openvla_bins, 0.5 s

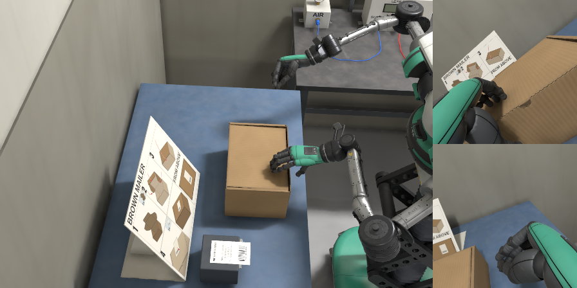R 211 -204 1887, -45 89 -1, -82 -41 40, 0, tips 14 44 123, 22 53 126, 4 50 125, -12 51 122, -27 53 109. L 225 79 1758, -42 61 67, 90 35 25, 76, tips 15 -2 124, 21 -91 125, 4 -95 125, -13 -92 121, -27 -94 107. Base. Camera 1433, 1 -70 -71

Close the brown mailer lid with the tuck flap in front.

128 128 128 128 128 128 0 128 128 128 128 128 128 128 128 128 128 128 128 128 128 128 136 127 86 114 126 106 112 128 117 128 128 138 128 128 133 128 128 140 128 128 139 129 128 128 128
